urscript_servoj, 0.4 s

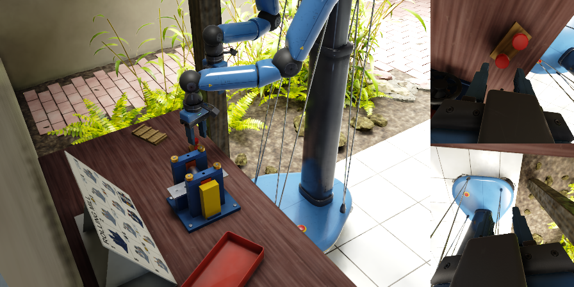R joints -15 -18 121 0 -104 0, 313 -153 949, 0 0 -100, 26 -97 0, 35. L joints -22 17 75 0 -92 -52, 505 40 904, 0 0 -100, -96 -28 0, 45. Torso joints 828. Base. Camera 987 1169 1778, -35 -72 -60, -87 48 -7
servoj([-0.2623, -0.3098, 2.1130, 0.0016, -1.8075, 0.0014]) # right
rq_move(161) # right
servoj([-0.3910, 0.2954, 1.3033, 0.0010, -1.5986, -0.9001]) # left
rq_move(132) # left
set_torso([0.828])
set_base([0.000, 0.000, 0.0000])

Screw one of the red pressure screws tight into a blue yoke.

servoj([-0.3891, 0.2963, 1.2833, 0.0027, -1.5776, -0.9030]) # left
